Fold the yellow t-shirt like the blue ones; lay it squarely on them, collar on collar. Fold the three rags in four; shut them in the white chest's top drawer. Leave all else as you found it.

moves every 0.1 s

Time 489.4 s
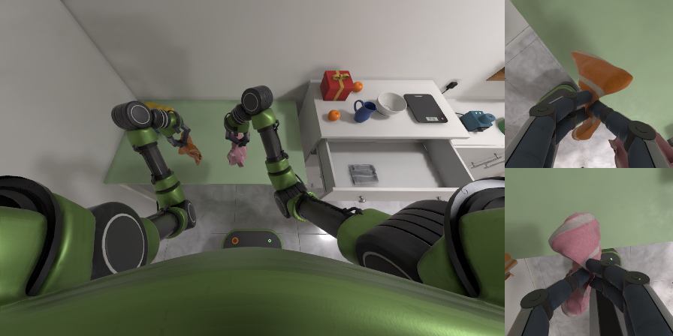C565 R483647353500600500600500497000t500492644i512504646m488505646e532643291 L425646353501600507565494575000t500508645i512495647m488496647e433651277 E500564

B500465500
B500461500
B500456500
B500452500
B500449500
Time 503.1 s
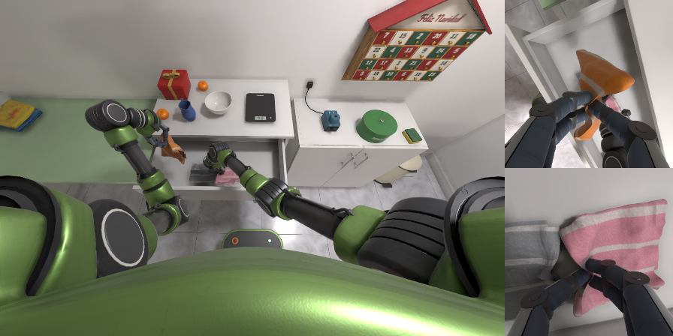C565 R450720352514599500599486500000t500492644i512504646m488505646e515636291 L405646353500600503547497588000t500508645i512495647m488496647e427649279 E500564

Rt500503497i500500498m500500498
Rt500489501i500513500m500512500
Rt500485502i500517501m500516501
Rt500483502i500518501m500516501
Rt500491501i500510501m500509501
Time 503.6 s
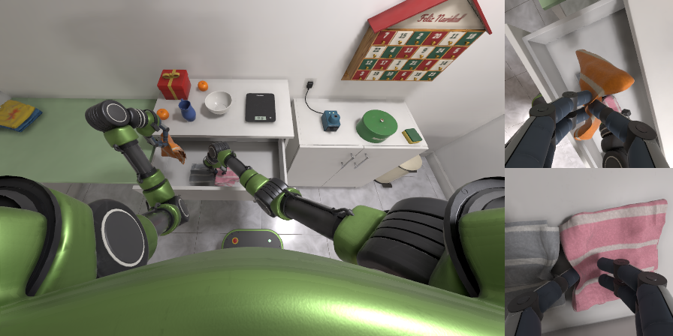C565 R450720352514599500599486500026t500478645i512521646m488520646e515636291 L405646353500600503547497588000t500508645i512495647m488496647e427649279 E500564

Rt500497500i500503500
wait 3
R500494499
R500488499
R499480499
R500474499
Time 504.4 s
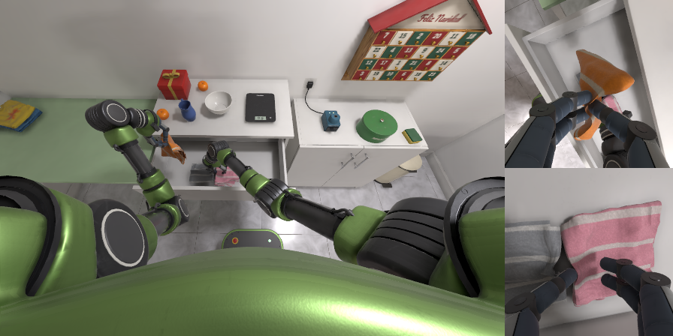C565 R450717352514599500599486500029t500476645i512522646m488522647e516637290 L405646353500600503547497588000t500508645i512495647m488496647e427649279 E500564

R503468499500500502500
R508464499500501504500
R514463499500502505500
R518463499500502506500
R522464498500502506500
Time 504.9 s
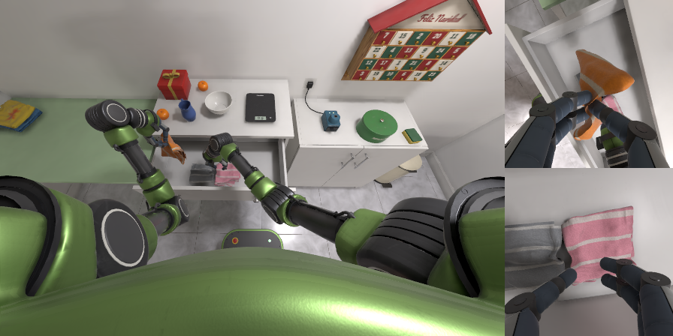C565 R453702352508600501600492498029t500476645i512522646m488522647e522642285 L405646353500600503547497588000t500508645i512495647m488496647e427649279 E500564

R525464498500501506500
R526466498500501505500
R527468498499502504500
R527471498499503503500
R528473498499503502500
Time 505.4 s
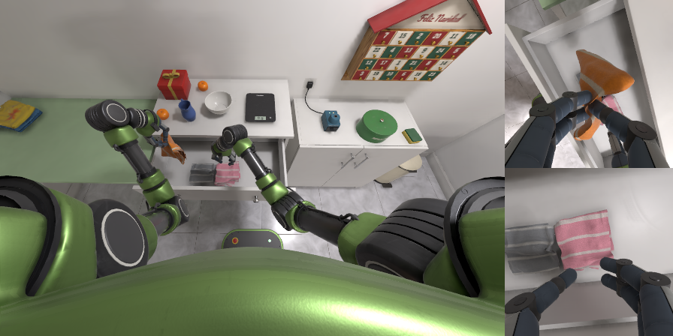C565 R464687352500600500600500495029t500476645i512522646m488522647e530647281 L405646353500600503547497588000t500508645i512495647m488496647e427649279 E500564

R529474498500503501500
R531475498500503501500
R533476498500503501500
R534477498500503501500
R533480498500503501500
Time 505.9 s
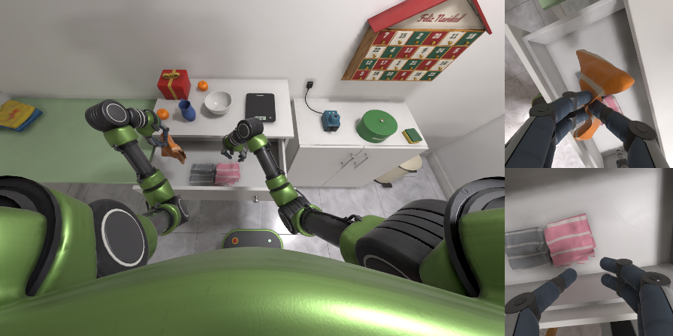C565 R478676352498600500600502491029t500476645i512522646m488522647e536649278 L405646353500600503547497588000t500508645i512495647m488496647e427649279 E500564

R531483498500503501500
R525488498
R518492498
R511495499
hold
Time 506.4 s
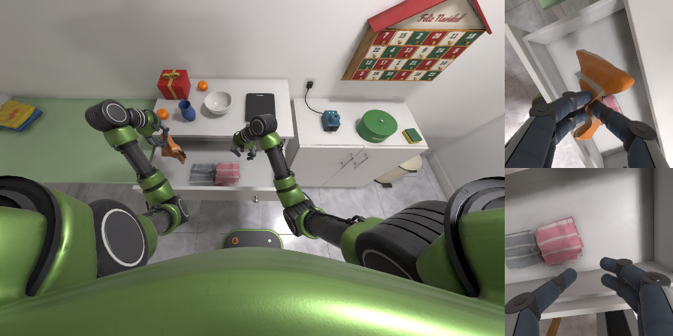C565 R488671351497600500599503488029t500476645i512522646m488522647e540650277 L405646353500600503547497588000t500508645i512495647m488496647e426649279 E500564

R502499499500501500500
hold
hold
R506497501500501500500 L506499501500502500500
R513495502500502500500 L512499504500504500500
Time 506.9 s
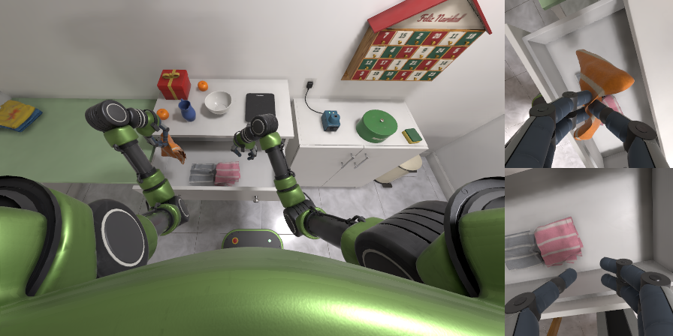C565 R488671351497600500599503487029t500476645i512522646m488522647e540650277 L405646353500600503547497588000t500508645i512495647m488496647e427649279 E500564

R523492505500504500500 L521500509500507500500
R531491506500505500500 L528502512500510500500
R538489507500506500500 L535504514500513499500
R543488506500507499500 L540505514501515499500
R545488504500508499500 L543506513501516499500
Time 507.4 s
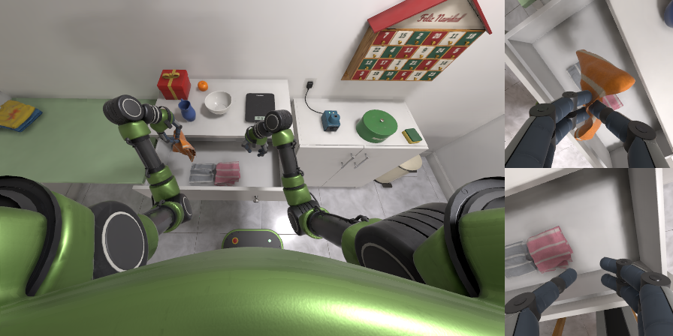C565 R502667354497600500598503479029t500476645i512522646m488522647e544651277 L418647358501600503561497579000t500508645i512495647m488496647e430648282 E500564

R545489501500508499500 L545506511501516499500
R545490499500508499500 L545508508500515499500
R544491498500508499500 L546509507500515499500
R544492498499508499500 L546511506500515499500
R543493497499508499500 L546512505500515499500
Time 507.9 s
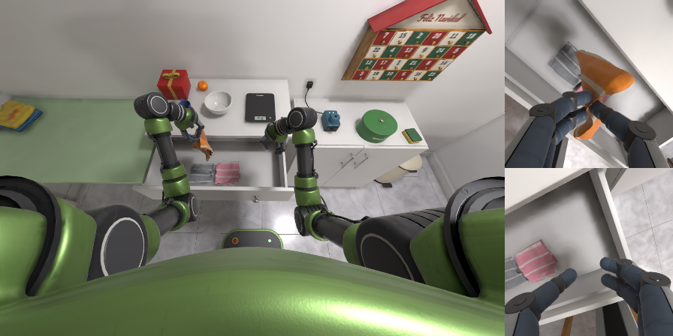C565 R522662355498600500594502467029t500476645i512522646m488522647e549651275 L438651363502600503578496562000t500508645i512495647m488496647e436649283 E500564

R542495496500508499500 L546514503500515499500
R540497495500508499500 L545515500501515499500
R539498494500508499500 L544516498501514499500
R537499492500508499500 L544517496501514499500
R536501490500507499500 L543519495500514499500
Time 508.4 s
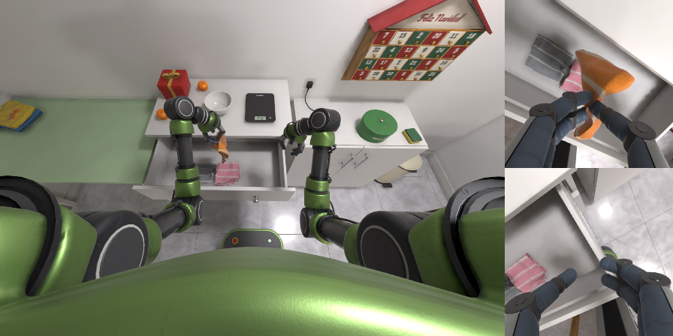C565 R540661353498600500590502455029t500476645i512522646m488522647e553652272 L458658364504600503590496543000t500508645i512495647m488496647e441649281 E500564

R535502488500507499500 L543520493500514499500
R534501488500507500500 L542521492500513499500
R533502487500507500500 L541521491501513499500
R532502487500507499500 L540522490500513499500
R531503486499507499500 L539522489500512499500
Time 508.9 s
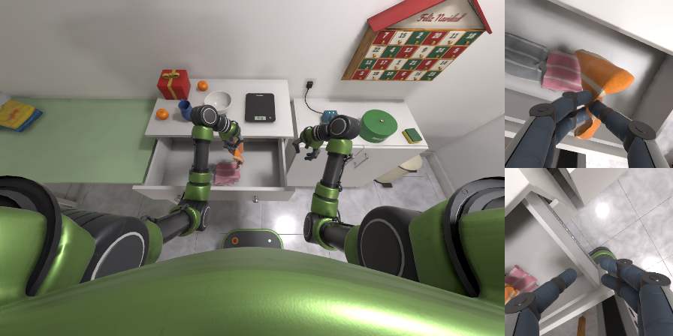C565 R555662348499600501584502446029t500476645i512522646m488522647e556653267 L477668361505600502597495523000t500508645i512495647m488496647e446650278 E500564

R529504485499507499500 L538523487500512498500
R528506484499507499500 L537523485500512498500
R525506485500506499500 L534522484500511499500
R521506486500505499500 L530520485500510499500
R516504489500504499500 L522516487500508499500
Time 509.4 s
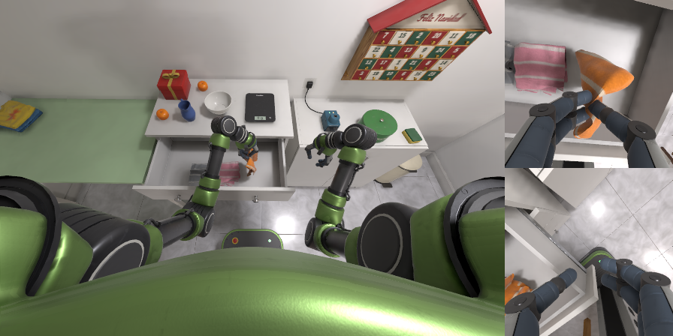C565 R566665342499600500579500438029t500476645i512522646m488522647e557654261 L492678355506600500600494507000t500508645i512495647m488496647e449651275 E500564

R511503491500503499500 L516512491500506499500
R506501495 L508506495
R502500497500501500500
L500500498
hold
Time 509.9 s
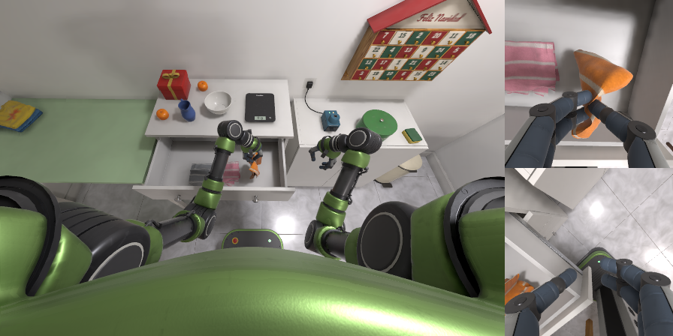C565 R570666340500600500576500436029t500476645i512522646m488522647e556655260 L497682353507600500600493500000t500508645i512495647m488496647e450652274 E500564

hold
hold
hold
R498499499 L498499500
hold
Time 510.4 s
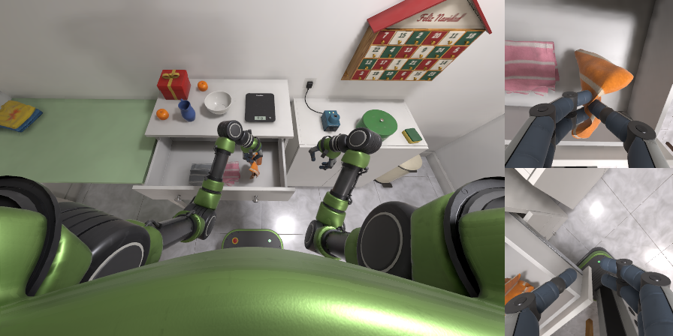C565 R570666340500600500576500435029t500476645i512522646m488522647e556655260 L497682353507600500600493500000t500508645i512495647m488496647e450652274 E500564

hold
hold
R499500499
hold
hold
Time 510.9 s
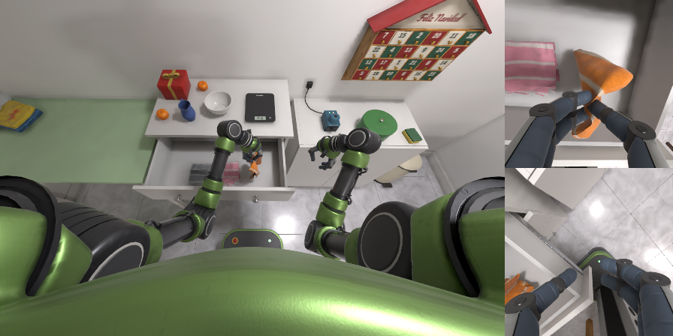C565 R570666340500600500576500435029t500476645i512522646m488522647e556655260 L497682353507600500600493500000t500508645i512495647m488496647e450652274 E500564

hold
L492500498
L483500498501501500500
L471500498
L461500499
L440500499
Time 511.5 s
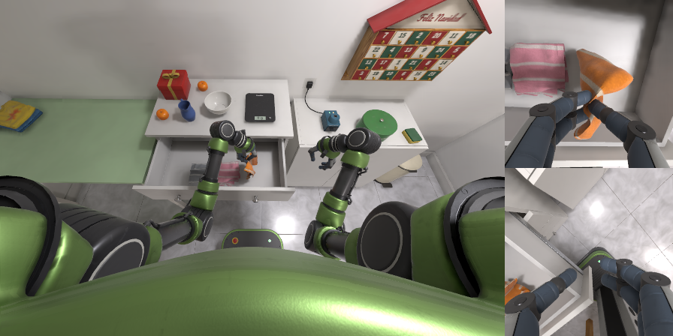C565 R570666340500600500576500435029t500476645i512522646m488522647e556655260 L488682353507600501600493499000t500508645i512495647m488496647e447652272 E500564

L432505500
L482528500500499503500
L548556499499500505500
L589572498500500507500
L593572498501500508500
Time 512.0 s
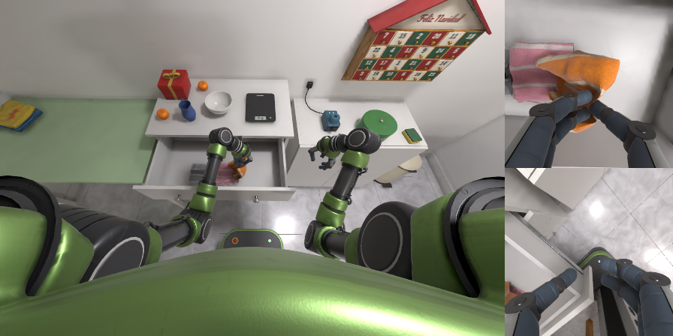C565 R570666340500600500576500435029t500476645i512522646m488522647e557655260 L485694353504600500600496499000t500508645i512495647m488496647e449653271 E500564

L577560497501500507500
L560545498501500507500
L543530498501500506500
L532519498501500506500
L519509498
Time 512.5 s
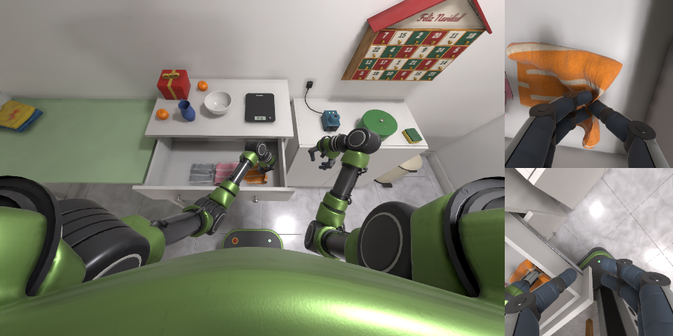C565 R570666340500600500576500435029t500476645i512522646m488522647e556655260 L515718353491600500600509500000t500508645i512495647m488496647e459649278 E500564

hold
hold
hold
hold
hold
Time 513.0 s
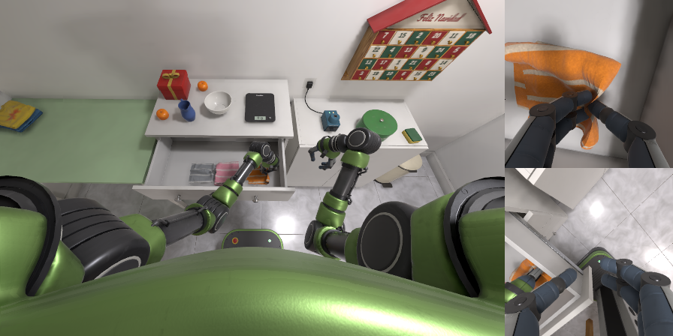C565 R570666340500600500576500435029t500476645i512522646m488522647e556655260 L517719352490599500599510500000t500508645i512495647m488496647e460648279 E500564

L499503499
L499506499
hold
L500502500
hold
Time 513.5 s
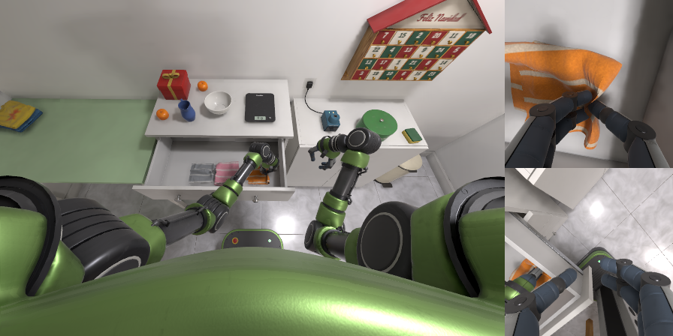C565 R570666340500600500576500435029t500476645i512522646m488522647e556655260 L517720353490599500599510500000t500508645i512495647m488496647e460648280 E500564

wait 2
L499499499t500483491i500514493m500512494
Lt500496496i500502497m500500497
Lt500510500i500488499m500487500
Lt500515501i500483500m500483501
Lt500517501i500482500m500482501
Lt500509501i500490501m500490501
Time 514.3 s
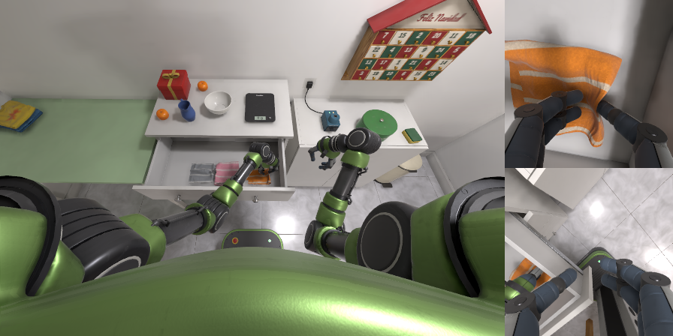C565 R570666340500600500576500435029t500476645i512522646m488522647e556655260 L517720353490599500599510500022t500520646i512482646m488482647e460648280 E500564

Lt500503500i500496500m500496500
hold
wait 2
L500495499
L500489499
L500481499
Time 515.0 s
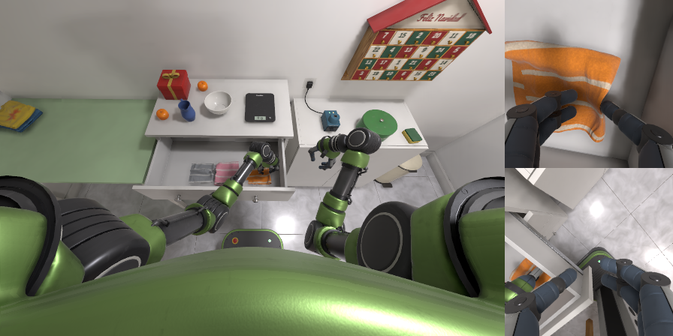C565 R570666340500600500576500435029t500476645i512522646m488522647e556655260 L517718353490599500599510500029t500523646i512478646m488478647e460648279 E500564

L499475499
L496469499500500499500
L493466499500499497500
L487464499500499496500
L483464498500498496500
